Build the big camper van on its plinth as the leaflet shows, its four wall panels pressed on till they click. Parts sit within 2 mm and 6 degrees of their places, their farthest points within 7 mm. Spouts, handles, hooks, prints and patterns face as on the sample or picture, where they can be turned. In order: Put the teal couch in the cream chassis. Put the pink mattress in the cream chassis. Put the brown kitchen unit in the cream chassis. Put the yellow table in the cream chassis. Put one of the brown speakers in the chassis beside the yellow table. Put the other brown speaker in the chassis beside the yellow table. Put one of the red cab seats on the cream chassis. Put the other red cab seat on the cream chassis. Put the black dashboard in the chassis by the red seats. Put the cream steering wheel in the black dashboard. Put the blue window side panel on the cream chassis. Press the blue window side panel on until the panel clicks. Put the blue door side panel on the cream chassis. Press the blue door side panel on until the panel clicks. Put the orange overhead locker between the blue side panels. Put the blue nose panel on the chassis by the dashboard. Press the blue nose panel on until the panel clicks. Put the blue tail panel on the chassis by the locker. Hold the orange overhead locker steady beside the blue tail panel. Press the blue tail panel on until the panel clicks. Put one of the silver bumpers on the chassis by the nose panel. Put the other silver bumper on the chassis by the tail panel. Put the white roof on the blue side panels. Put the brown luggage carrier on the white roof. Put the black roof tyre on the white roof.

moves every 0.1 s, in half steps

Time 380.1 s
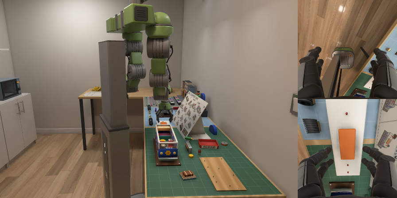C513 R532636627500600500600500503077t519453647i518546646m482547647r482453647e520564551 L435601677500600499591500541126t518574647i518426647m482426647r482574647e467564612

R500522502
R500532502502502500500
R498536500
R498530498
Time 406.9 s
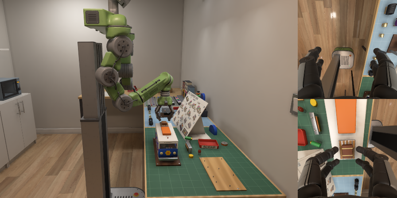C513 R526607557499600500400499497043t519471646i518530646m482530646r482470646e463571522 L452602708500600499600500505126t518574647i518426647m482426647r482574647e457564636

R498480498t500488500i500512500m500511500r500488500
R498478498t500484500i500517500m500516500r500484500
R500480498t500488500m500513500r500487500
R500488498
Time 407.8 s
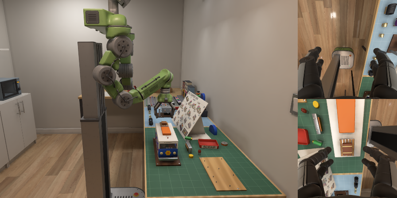C513 R526603557499600500400499497079t519453646i518547646m482547646r482453647e463567522 L452601708500600499600500505126t518574647i518426647m482426647r482574647e457564636

B503513500
B505520500
B506527500
B508532500
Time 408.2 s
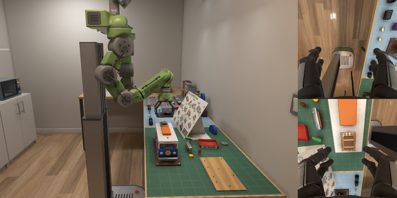C513 R527602564499600501400499497079t519453646i518547646m482547646r482453647e465567530 L454601715500600500600500505126t518574647i518426647m482426647r482574647e459564644

B509538500
B510544500
B511548500
B512551500
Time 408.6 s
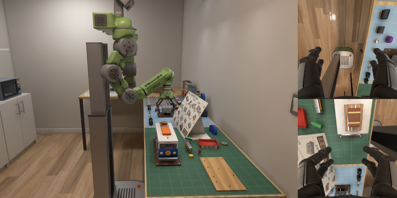C513 R531602583499600500400499497079t519453646i518547646m482547646r482453647e469567549 L457601734500600499600500505126t518574647i518426647m482426647r482574647e462564662

B513555500
B513558500
B514560500
B514561500
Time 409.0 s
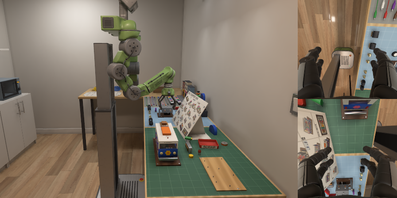C513 R535603608499600500400499497079t519453646i518547646m482547646r482453647e473567573 L462601759500600499600500505126t518574647i518426647m482426647r482574647e467564687

B514561500
B514560500
B514559500
B513557500
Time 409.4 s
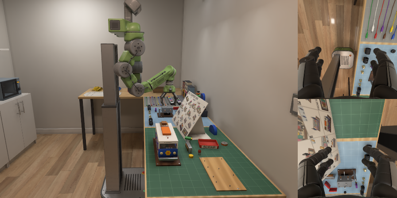C513 R541602635499600500400499497079t519453646i518547646m482547646r482453647e479567600 L467602786500600499600500505126t518574647i518426647m482426647r482574647e473564713

B513554500
B512551500
B511547500
B510542500
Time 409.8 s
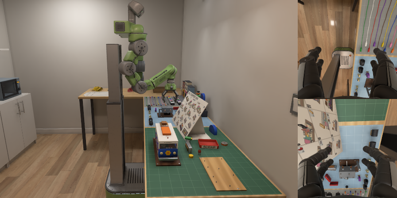C513 R545603658499600500400499497079t519453646i518547646m482547646r482453647e483567622 L472602808500600499600500505126t518574647i518426647m482426647r482574647e477564736

B509536500
B507530500
B505524500
B504518500
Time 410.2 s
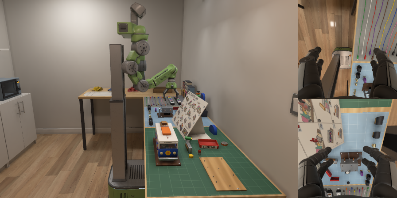C513 R548603671499600500400499497079t519453646i518547646m482547646r482453647e486567636 L475602822500600499600500505126t518574647i518426647m482426647r482574647e480564749

B503511500
hold
hold
hold
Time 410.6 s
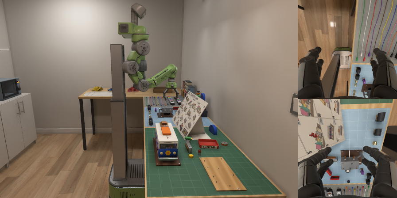C513 R549603674499600500400499497079t519453646i518547646m482547646r482453647e486567639 L475602825500600499600500505126t518574647i518426647m482426647r482574647e480564752

R497500516
R499498542500502500500
R501498576500506500500
R500500602500508500500
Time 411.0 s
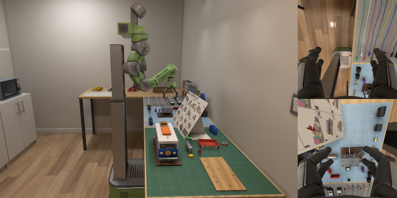C513 R548602682499600500400499499079t519453646i518547646m482547646r482453647e490567642 L475601824500600499600500505126t518574647i518426647m482426647r482574647e480564752

R499500616500508500500
R499498618502510500500
R499498618502510498500
R499498618502512498500
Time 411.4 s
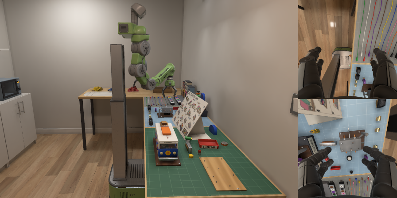C513 R548603708499600499400499506079t519453646i518547646m482547646r482453647e500567655 L475602824500600499600500505126t518574647i518426647m482426647r482574647e480564752

R497502618502512500500
R499512614504512500500
R500542596504512498500
R498574570504510498500
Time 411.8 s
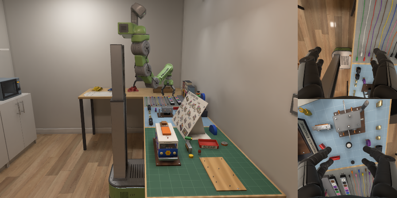C513 R548607732500600499401500515079t519453646i518547646m482547646r482453647e507567671 L475602824500600499600500505126t518574647i518426647m482426647r482574647e480564752

R498600538504510500500
R499610512504510500500
R498606498504508498500
R498592496504506498500
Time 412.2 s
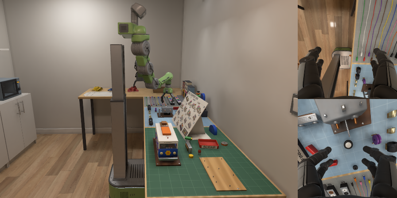C513 R548629738500600499402500521079t519453646i518547646m482547646r482453647e507570673 L475601824500600499600500505126t518574647i518426647m482426647r482574647e480564752

R500566496
R500540498
R500520498
hold
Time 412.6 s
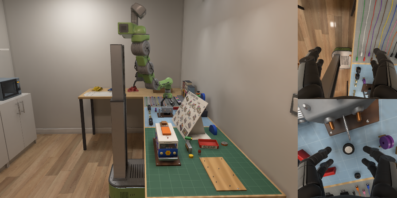C513 R548640738500600500403500523079t519453646i518547646m482547646r482453647e507570673 L475602824500600499600500505126t518574647i518426647m482426647r482574647e480564752

hold
Re502486504
hold
hold
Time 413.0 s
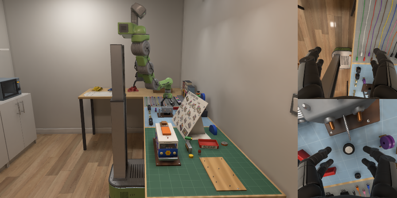C513 R548640738500600500403500523079t519453646i518547646m482547646r482453647e507570672 L475602824500600499600500505126t518574647i518426647m482426647r482574647e480564752

R496508496
R492520496
R492534496498502500500
R494538496
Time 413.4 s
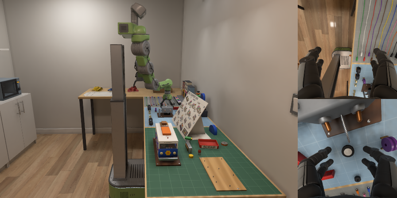C513 R547644737500600500403500523079t519453646i518547646m482547646r482453647e507570673 L475602824500600499600500505126t518574647i518426647m482426647r482574647e480564752

R498530496
R498520496
hold
hold
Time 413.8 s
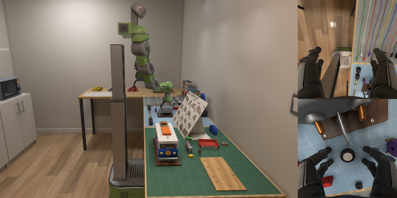C513 R547649737500600499403500524079t519453646i518547646m482547646r482453647e507570673 L475602824500600499600500505126t518574647i518426647m482426647r482574647e480564752

hold
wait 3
R498498500
hold
hold
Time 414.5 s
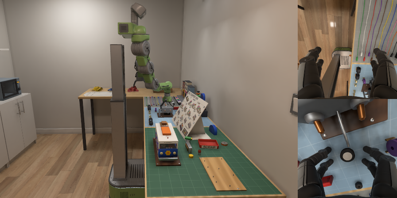C513 R547649737500600500403500524079t519453646i518547646m482547646r482453647e507570673 L475602824500600499600500505126t518574647i518426647m482426647r482574647e480564752

hold
R500498498t500507500i500494500m500494500r500506500
Rt500512500i500488500m500488500r500511500
R500498500t500512500i500488500m500488500r500512500
Rt500512500i500488500m500488500r500512500
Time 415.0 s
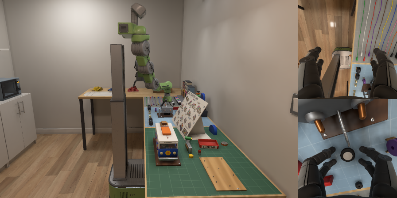C513 R547649737500600500403500524056t519465646i518537646m482537646r482463647e507570673 L475602824500600499600500505126t518574647i518426647m482426647r482574647e480564752

Rt500511500i500488500m500488500r500512500
Rt500511500i500488500m500488500r500512500
Rt500511500i500488500m500488500r500512500
Rt500502499i500497499m500497499r500504499
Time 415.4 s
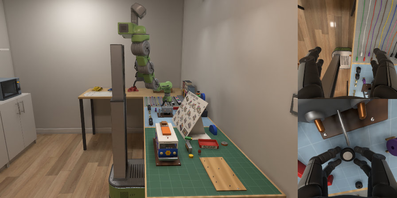C513 R547649737500600500403500524028t519478646i518523646m482523646r482477647e507570674 L475602824500600499600500505126t518574647i518426647m482426647r482574647e480564752

Rt500506499i500492498m500492498r500509498
Rt500502500i500497500m500497500r500503500
Ri500497500m500497500r500503500
Rt500503499i500495499m500495499r500505499
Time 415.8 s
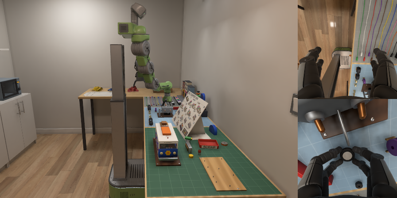C513 R547648738500600500403500524024t519480646i518520646m482520646r482480646e507570674 L475602824500600499600500505126t518574647i518426647m482426647r482574647e480564752

Rr500506498
Rt500505498i500493498m500493498r500507498
hold
hold
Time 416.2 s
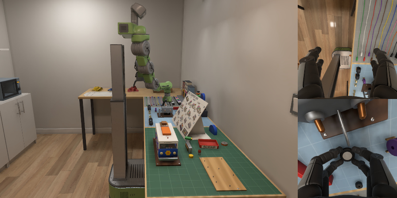C513 R547649737500600500403500524021t519482645i518518645m482518645r482482646e507570674 L475602824500600499600500505126t518574647i518426647m482426647r482574647e480564752

R498482498
R498462498
R500434498t499504499
R498412496
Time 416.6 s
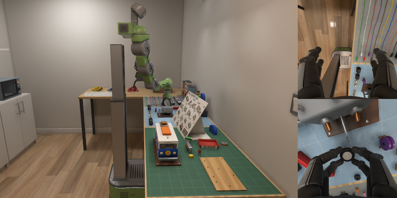C513 R547638737500600500403500524021t519482645i518518645m482518645r482482646e506571672 L475602824500600499600500505126t518574647i518426647m482426647r482574647e480564752

R498406498
R498418498
R498442500
R500466500
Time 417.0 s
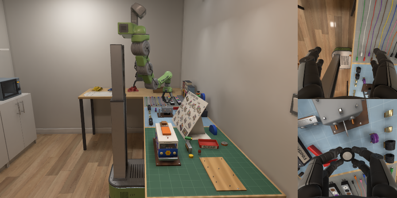C513 R547623737500600500403500524021t518481646i518518645m482518645r482482646e506570672 L475602824500600499600500505126t518574647i518426647m482426647r482574647e480564752

R500484498
hold
hold
hold
B496500500
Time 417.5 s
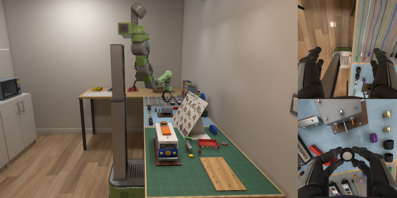C513 R547622737500600500403500524021t518481646i518518645m482518645r482482646e507569673 L475602824500600499600500505126t518574647i518426647m482426647r482574647e480564752

B486499499
B476497497
B475497497
B484498498
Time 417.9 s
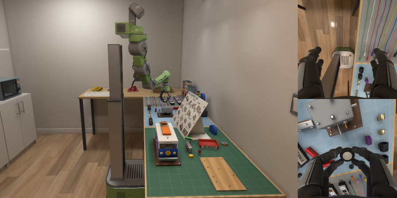C513 R540622736500600500403500524021t518481646i518518645m482518645r482482646e498570671 L468602823500600499600500504126t518574647i518426647m482426647r482574647e473564751

hold
hold
hold
hold
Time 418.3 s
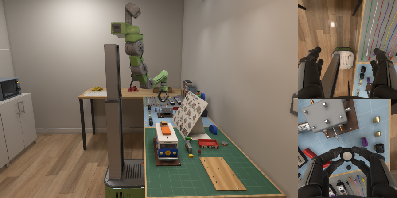C513 R538622735500600499403500524021t518481646i518518645m482518645r482482646e497569671 L467602823500600499600500504126t518574647i518426647m482426647r482574647e471564751

hold
hold
hold
hold
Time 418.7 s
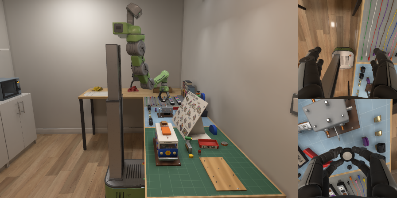C513 R538622735500600500403500524021t518481646i518518645m482518645r482482646e497569671 L467601823500600499600500504126t518574647i518426647m482426647r482574647e472564750

hold
R506482496500504500500
R505460486500510500500
R509440455500518500500
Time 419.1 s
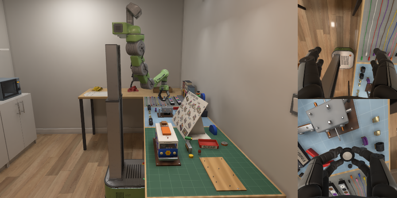C513 R539618734500600500404500528021t518481646i518518645m482518645r482482646e497569670 L467602823500600499600500504126t518574647i518426647m482426647r482574647e472564751

R515432423500524500500
R520440399500528500500
R523454386500532500500
R529462382498534502500
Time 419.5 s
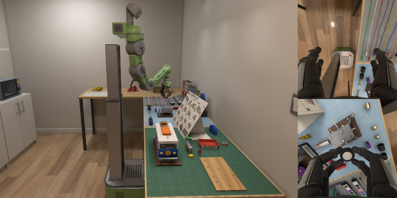C513 R543606715501600501411500546021t518481646i518518645m482518645r482482646e496571660 L467602823500600499600500504126t518574647i518426647m482426647r482574647e472564750

R531468384498536502500
R533470382498538500500
R533474382496540500500
R535474380496542500500
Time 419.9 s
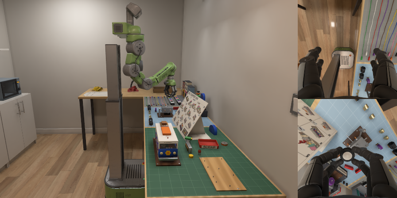C513 R550599690500600501427500569021t518482646i518518645m482518645r482482646e492565648 L467602823500600499600500504126t518574647i518426647m482426647r482574647e472564751

R535476382498542500500
R539478379498544500500
R541480381498546500500
R543482381498546500500 L498498498
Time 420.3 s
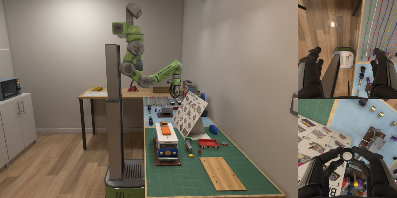C513 R559594666500600501453499588021t518482646i518518645m482518645r482482646e491560642 L467602823500600499600500504126t518574647i518426647m482426647r482574647e472564751

R545484381498546500500
R543484381498548500500
R541484379498548500500
R533486378498548500500
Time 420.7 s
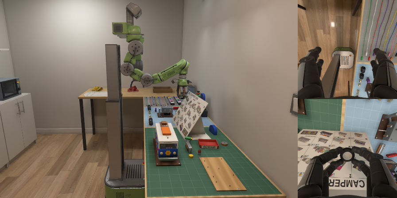C513 R568591641499600501486499599021t518482646i518518645m482518645r482482646e497556637 L467601823500600499600500504126t518574647i518426647m482426647r482574647e472564751

R520488375498550498500
R502492374498550498500
R488494374498548500500
R476496375498548500500
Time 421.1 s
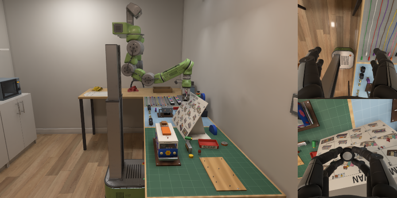C513 R570589615499600501522499598021t518482646i518518645m482518645r482482646e500554630 L467601823500600499600500504126t518574647i518426647m482426647r482574647e472564751

R468500376498548500500
R463504378498548500500t501503499i499494498m499494498r499506498
R459504382498548500500i499494498m499494498r499506498
R455506383498548500500i499494498m499494498r499506498
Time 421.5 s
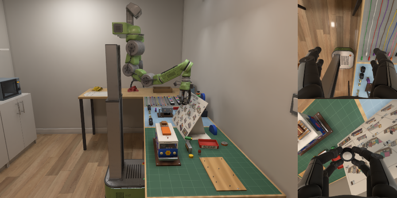C513 R563590589500600501555499584021t519481646i518518645m482518645r482482646e500555623 L467601823500600499600500504126t518574647i518426647m482426647r482574647e472564751

R453506383498546500500i499494498m499494498r499506498
R451508385498544500500i499494498m499495498r499506498
R449510387498542500500i499494498m499495498r499506498
R447514387498542500500i499494499m499495499r499506499
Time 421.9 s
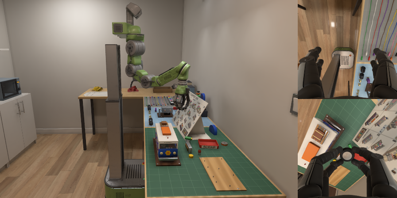C513 R553591564500600501579499561020t519482646i518518645m482518645r482482646e501556613 L467601823500600499600500504126t518574647i518426647m482426647r482574647e472564751

R447514387498542500500i499494498m499495499r499506498
R447516387498540500500i499494498m499495499r499506498
R447516389498538500500i499494499m499495499r499507498
R445516389498536500500i499495498m499495498r499507498
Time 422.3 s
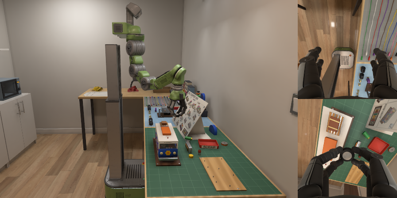C513 R542595540500600501594500535020t519482646i518518645m482518645r482482646e501557599 L467601823500600499600500504126t518574647i518426647m482426647r482574647e472564751

R445518389496534500500i499495498m499495498r499507498
R445522391496532500500i499494498m499495498r499506498
R448530399498530500500i499495499m499495499r499507498
R457546418498524500500i499495499m499495499r499507498
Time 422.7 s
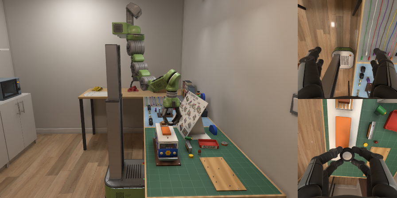C513 R530601517500600501599500512020t519482646i518518645m482518645r482482646e499554584 L467601823500600499600500504126t518574647i518426647m482426647r482574647e472564751

R473560446496518500500i499494498m499495498r499507498
R486554475496510498500i499494498m499495498r499506498
R498536494i499494498m499495498r499506498
R500518502t499503500i499494498m499495499r499506498
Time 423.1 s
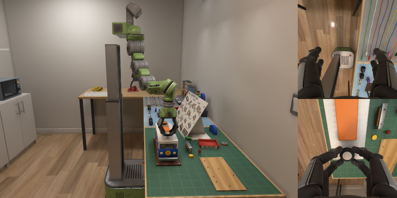C513 R527612509500600501600500503020t519482646i518518645m482518645r482482646e498553580 L467601822500600499600500504126t518574647i518426647m482426647r482574647e472564751

R500504504498500500500i499494498m499495499r499507498
Ri499494498r499507498
Ri499494498m499495498r499506498
Rt500503499i499495498m499495498r499506498
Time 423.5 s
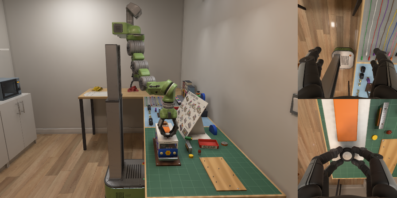C513 R527612509500600500600500503020t519481646i518518645m482518645r482482646e498554580 L467601823500600499600500504126t518574647i518426647m482426647r482574647e472564751

Ri499496499m499496499
Ri499496499m499496499r499505499
Ri499495499m499495499r499506498
Ri499495498m499495498r499506498
